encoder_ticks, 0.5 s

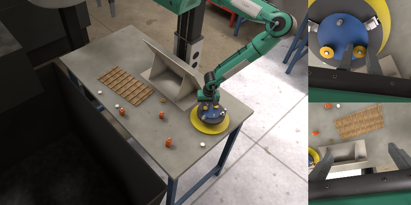R joints 90 16 -69 102 -85 111 -93, 501 5 1400, 0 0 -100, 0 -100 0, 110. L joints -5 90 -52 115 57 -40 -90, 270 517 952, 0 0 -100, 76 -65 0, 25. Torso joints 908. Base. Camera 1043 1001 2023, -42 -50 -76, -76 65 -1
3074,2228,1267,3209,1079,3309,991,110,1988,3074,1456,3352,2693,1593,1024,25,908,0,0,2048

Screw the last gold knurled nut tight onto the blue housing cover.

3074,2228,1267,3209,1079,3309,992,110,1989,3077,1456,3355,2697,1593,1017,40,908,0,0,2048
